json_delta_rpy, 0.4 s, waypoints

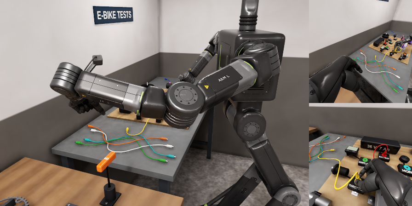R 295 -374 879, 14 54 -83, 94 -33 -6, 0, tips 18 38 123, 16 58 125, 7 46 62, -10 43 56, -22 42 51. L 540 231 1115, -44 -37 -82, -65 76 0, 11, tips 15 -29 125, 15 -66 126, 6 -44 74, -10 -40 66, -21 -39 60. Base. Camera 321 979 1421, 4 -94 -35, -100 -3 -2

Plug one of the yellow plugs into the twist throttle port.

{"right": {"position": {"x": -2.6, "y": 0.1, "z": -1.0}, "rotation": {"roll": -0.1, "pitch": 0.6, "yaw": 0.0}, "grip": 0.01, "thumb": {"thumb_x": 0.5, "thumb_y": 26.6, "thumb_z": -12.5}, "index": {"index_x": 5.4, "index_y": -28.1, "index_z": -13.6}, "middle": {"middle_x": 0.0, "middle_y": 0.1, "middle_z": 0.0}, "ring": {"ring_x": -0.1, "ring_y": 0.1, "ring_z": -0.2}, "little": {"little_x": -0.2, "little_y": -0.1, "little_z": 0.4}}, "left": {"position": {"x": 0.5, "y": -0.4, "z": -0.2}, "rotation": {"roll": 0.0, "pitch": 0.1, "yaw": 0.0}, "thumb": {"thumb_x": 0.2, "thumb_y": -0.1, "thumb_z": 0.0}, "index": {"index_x": -0.2, "index_y": 0.1, "index_z": 0.0}, "middle": {"middle_x": 0.0, "middle_y": 0.0, "middle_z": 0.1}, "ring": {"ring_x": 0.0, "ring_y": 0.0, "ring_z": -0.2}, "little": {"little_x": 0.3, "little_y": -0.4, "little_z": -0.2}}, "base": {"forward": 0.0, "left": 0.1, "turn_left": 0.0}}
